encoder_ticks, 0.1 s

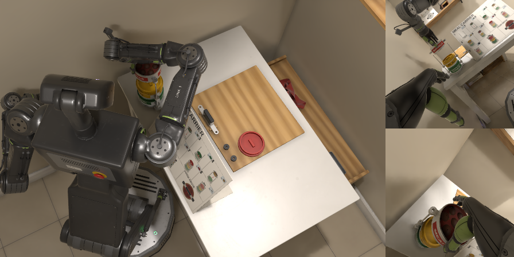R joints 99 7 -104 101 71 -105 140, 453 -17 259, 3 0 -100, 68 -74 2, 96, tips -1 -4 122, 24 126 113, 2 115 121, -18 113 117, -35 118 92. L joints -34 12 38 132 86 -85 -66, 234 253 143, 21 -31 -93, -55 75 -37, 96, tips 15 12 123, 21 -106 124, 4 -106 125, -13 -107 122, -28 -104 102. Torso joints 470. Base. Camera -356 -372 1650, 39 6 -92, 24 -97 4
3173,2126,865,3195,2856,859,3639,96,-1,-4,122,24,126,113,2,115,121,-18,113,117,-35,118,92,1659,2184,2483,3555,3024,1078,1297,96,15,12,123,21,-106,124,4,-106,125,-13,-107,122,-28,-104,102,470,0,0,2048

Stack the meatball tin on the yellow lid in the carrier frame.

3163,2124,860,3194,2848,863,3642,94,-3,30,123,24,127,112,3,101,124,-17,93,121,-35,119,91,1659,2184,2484,3556,3024,1078,1298,96,15,12,123,21,-106,124,4,-106,125,-13,-107,122,-28,-104,102,470,0,0,2048
